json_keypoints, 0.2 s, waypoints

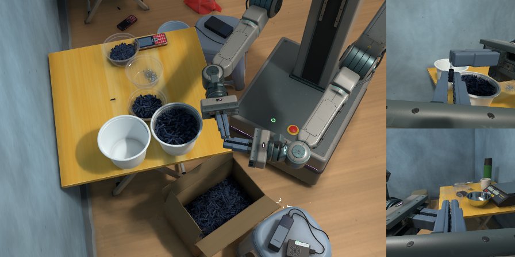R 593 -65 255, 76 65 -1, 65 -76 0, 2. L 598 -52 221, 34 -94 0, -94 -34 0, 7. Camera 1253 252 1480, -44 -28 -85, -53 85 -1
{"right": {"points": [501.3, -142.5, 255.5, 585.5, -56.2, 254.8, 600.0, -73.3, 254.8]}, "left": {"points": [557.3, 61.1, 220.9, 585.5, -56.3, 221.3, 611.1, -47.0, 221.2]}}

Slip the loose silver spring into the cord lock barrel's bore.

{"right": {"points": [501.1, -142.9, 251.2, 586.1, -57.6, 250.5, 599.0, -72.9, 250.5]}, "left": {"points": [557.2, 61.1, 221.0, 588.9, -55.1, 221.4, 607.6, -48.2, 221.3]}}
